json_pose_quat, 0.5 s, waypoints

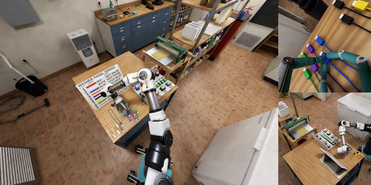R 394 -366 28, -64 30 -71, 64 -30 -71, 5, tips 0 -3 197, 13 4 199, -10 4 199. Base. Head -71 56. Camera 185 -76 900, 18 -53 -83, -95 -32 0
{"arm": {"position": [0.394, -0.366, 0.028], "rotation": [0.323, -0.780, -0.496, 0.204], "gripper": 0.005, "thumb": [0.000, -0.003, 0.197], "index": [0.013, 0.004, 0.199], "middle": [-0.010, 0.004, 0.199]}, "base": [0.000, 0.000, 0.000], "head": [-1.246, 0.975]}

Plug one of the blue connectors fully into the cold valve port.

{"arm": {"position": [0.395, -0.433, 0.147], "rotation": [0.359, -0.722, -0.587, 0.070], "gripper": 0.003, "thumb": [0.000, 0.007, 0.193], "index": [-0.006, -0.004, 0.192], "middle": [0.008, -0.005, 0.191]}}
